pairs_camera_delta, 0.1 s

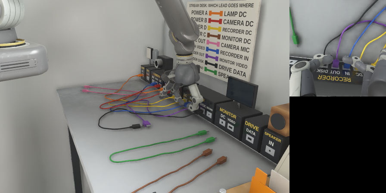R 157 38 965, 8 92 38, -48 -29 82, 26, tips 0 -26 157, 30 125 157, 0 23 160, -30 129 153. Base. Camera 1267, 0 -94 -34

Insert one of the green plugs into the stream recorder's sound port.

position x=-16 y=-10 z=-12 rotation rx=+0.1 ry=+0.0 rz=+0.1 grip=+1 thumb thumb_x=+0 thumb_y=+0 thumb_z=+0 index index_x=+0 index_y=+0 index_z=+0 middle middle_x=+0 middle_y=+0 middle_z=+0 ring ring_x=+0 ring_y=-2 ring_z=+2
